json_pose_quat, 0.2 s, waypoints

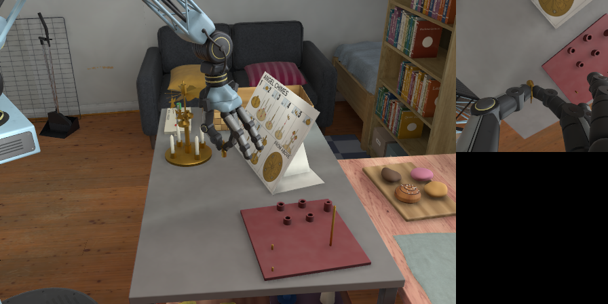R 608 -353 217, 3 -9 -100, 34 -94 9, 0, tips 0 -13 175, 30 98 176, 0 8 178, -30 96 176. Camera -62 -1254 798, 53 70 -48, 79 -61 -2
{"arm": {"position": [0.608, -0.353, 0.217], "rotation": [0.046, 0.984, 0.172, 0.008], "gripper": 0.000, "thumb": [0.000, -0.013, 0.175], "index": [0.030, 0.098, 0.176], "middle": [0.000, 0.008, 0.178], "ring": [-0.030, 0.096, 0.176]}}

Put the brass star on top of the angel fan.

{"arm": {"position": [0.621, -0.303, 0.238], "rotation": [0.042, 0.979, 0.198, 0.007], "thumb": [0.000, -0.004, 0.172], "middle": [0.000, -0.005, 0.171]}}
